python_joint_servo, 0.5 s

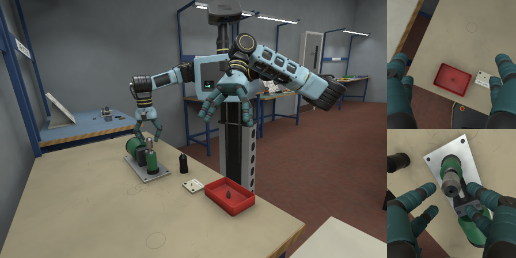R joints 74 30 -76 92 77 -96 102, 492 -101 157, 0 0 -100, 74 -67 0, 39, tips 19 -28 131, 19 27 131, -19 27 131, -19 -28 131. L joints 45 57 -29 126 -127 100 -41, 505 266 280, 55 4 -83, 7 -100 0, 112, tips 19 66 131, 19 -66 131, -19 -66 131, -19 66 131. Torso joints 725. Base. Camera 948 521 399, -74 -62 -27, -63 78 -6
right.servo_j([1.299, 0.524, -1.330, 1.612, 1.338, -1.681, 1.781])
right.gripper.move(0.039)
right.move_thumb(0.019, -0.028, 0.131)
right.move_index(0.019, 0.027, 0.131)
right.move_middle(-0.019, 0.027, 0.131)
right.move_ring(-0.019, -0.028, 0.131)
left.servo_j([0.790, 0.987, -0.508, 2.201, -2.213, 1.738, -0.719])
left.gripper.move(0.112)
left.move_thumb(0.019, 0.066, 0.131)
left.move_index(0.019, -0.066, 0.131)
left.move_middle(-0.019, -0.066, 0.131)
left.move_ring(-0.019, 0.066, 0.131)
torso.move(0.725)
base.move(0.000, 0.000, 0.000)

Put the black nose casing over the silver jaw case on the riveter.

right.servo_j([1.393, 0.516, -1.327, 1.636, 1.421, -1.729, 1.280])
right.gripper.move(0.040)
right.move_index(0.019, 0.028, 0.131)
right.move_middle(-0.019, 0.028, 0.131)
right.move_ring(-0.019, -0.028, 0.130)
